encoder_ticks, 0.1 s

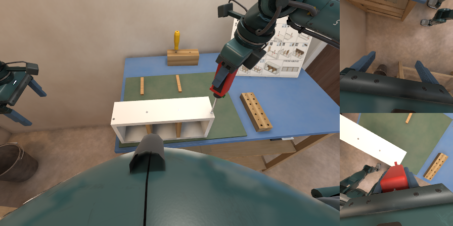R joints 83 54 -70 121 -91 94 -154, 412 -184 1120, 17 13 -98, 64 -77 1, 42. L joints 83 70 -89 94 -92 84 -66, 455 403 1010, 1 -1 -100, -100 2 -1, 110. Torso joints 485. Base. Head -6 54. Camera 100 -7 1404, 59 -6 -81, -10 -99 0
2998,2664,1254,3424,1010,3119,295,42,2997,2841,1031,3123,998,3002,1297,110,485,0,0,2048,1981,2662

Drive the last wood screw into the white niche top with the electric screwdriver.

2984,2668,1246,3425,996,3104,300,32,2998,2837,1031,3119,999,3004,1296,110,484,0,0,2048,1982,2662
